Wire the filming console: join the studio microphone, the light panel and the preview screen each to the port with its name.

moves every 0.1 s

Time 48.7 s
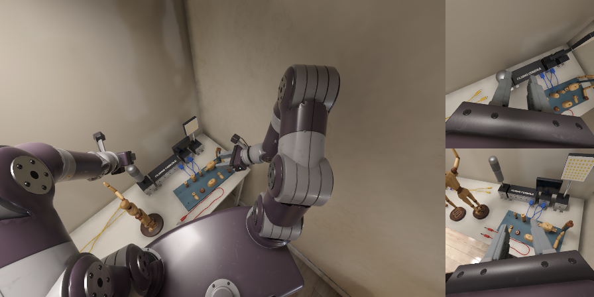C555 R491650340425563520526500597040e535545317 L396641339486578561597499523031e427542267

L445482465503500502500
L445485464503501502500
L448497462501504501500
L451510461498509501500
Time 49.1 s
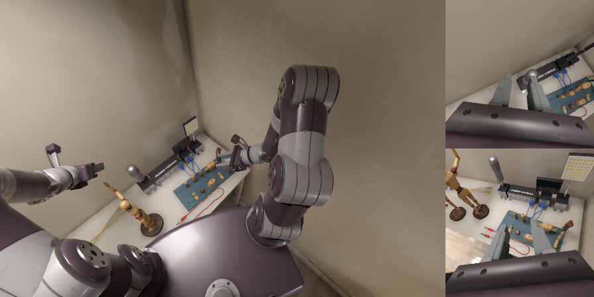C555 R491650340425563520526500597040e535545317 L373636324487575565598500520031e417539262

L459528463495515501500
L467543465492519501500
L475553469491521502500
L482558473490522502500
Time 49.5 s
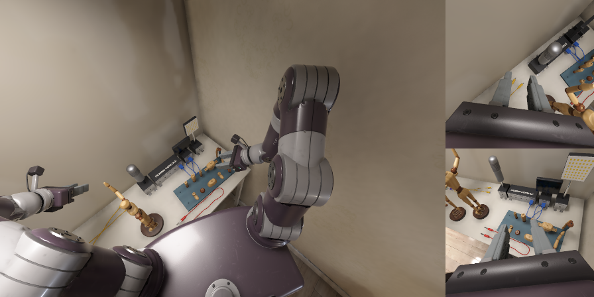C555 R491650340425563520526500597040e535545317 L359652310503581559600501493031e396549262

L488562481491520501500
L491564489493517501500
L495563499495514501500
L498561507496511501500
